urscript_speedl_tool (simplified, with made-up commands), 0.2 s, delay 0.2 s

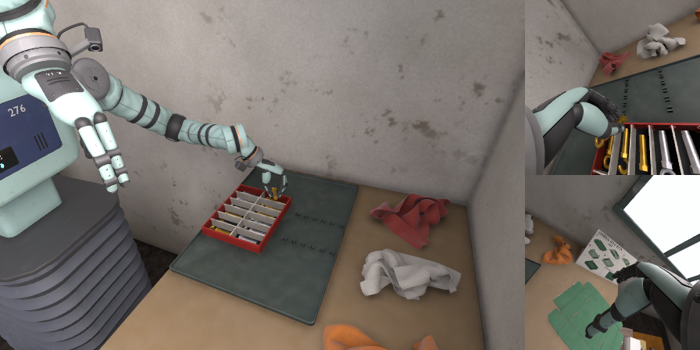R -203 188 315, 0 100 0, 69 0 -73, 81, tips 13 -10 103, 18 89 104, 3 90 105. L 14 543 711, 4 98 -20, -98 0 -19, 6, tips 12 -29 105, 20 -47 105, 5 -48 105. Camera 1439, -2 56 83, 100 4 0

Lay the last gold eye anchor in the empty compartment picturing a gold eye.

right: speedl(in_tool([0.000, 0.000, 0.000, 0.00, 0.00, 0.00]), a=5)
right: rq_move(0)
right: set_thumb([0.000, 0.000, 0.000])
right: set_index([0.000, 0.000, 0.000])
right: set_middle([0.000, 0.000, 0.000])
left: speedl(in_tool([-0.011, 0.100, -0.003, 0.20, 0.25, -0.68]), a=5)
left: rq_move(255)
left: set_thumb([0.000, 0.000, 0.000])
left: set_index([0.000, 0.000, 0.000])
left: set_middle([0.000, 0.000, 0.000])
